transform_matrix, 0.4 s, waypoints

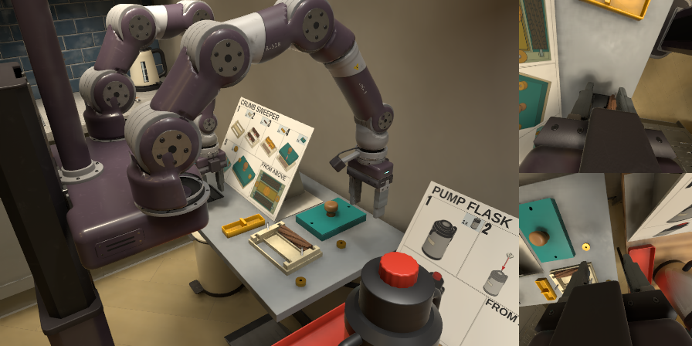R 510 -226 164, 1 0 -100, 2 -100 0, 64. L 308 216 75, 0 -1 -100, -100 -2 0, 44. Base. Camera -107 -775 673, 45 76 -46, 85 -53 -5
right matrix: 1.000 0.019 0.011 0.510 0.019 -1.000 0.000 -0.226 0.011 0.000 -1.000 0.164; gripper: 0.064
left matrix: 0.017 -1.000 0.002 0.308 -1.000 -0.017 -0.015 0.216 0.015 -0.001 -1.000 0.075; gripper: 0.044
base: 0.000 0.000 0.000

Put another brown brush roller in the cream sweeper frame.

right matrix: 1.000 0.019 0.011 0.510 0.019 -1.000 -0.001 -0.226 0.011 0.001 -1.000 0.164
left matrix: 0.008 -1.000 -0.002 0.275 -1.000 -0.008 0.001 0.316 -0.001 0.002 -1.000 0.071
